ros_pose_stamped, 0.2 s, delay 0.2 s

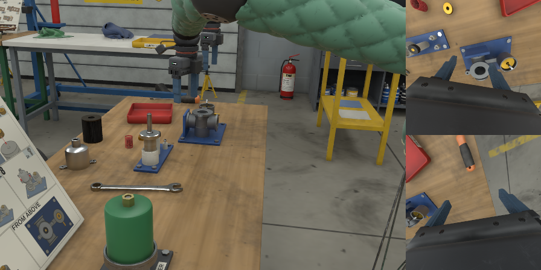R 822 -378 162, 0 0 -100, 0 -100 0, 110. L 792 -21 134, 0 0 -100, -30 -96 0, 73. Camera 399 1098 467, 27 -89 -36, -95 -30 2
right_pose: {position: {x: 0.8217, y: -0.3779, z: 0.1621}, orientation: {x: 1.000, y: 0.000, z: -0.001, w: 0.000}}
right_gripper: {position: 0.1100}
left_pose: {position: {x: 0.7915, y: -0.0208, z: 0.1337}, orientation: {x: -0.989, y: 0.150, z: -0.002, w: 0.001}}
left_gripper: {position: 0.0731}

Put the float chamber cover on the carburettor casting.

right_pose: {position: {x: 0.8213, y: -0.3786, z: 0.1619}, orientation: {x: 1.000, y: 0.000, z: -0.001, w: 0.001}}
left_pose: {position: {x: 0.8293, y: 0.0895, z: 0.1252}, orientation: {x: -0.995, y: 0.095, z: 0.000, w: 0.001}}
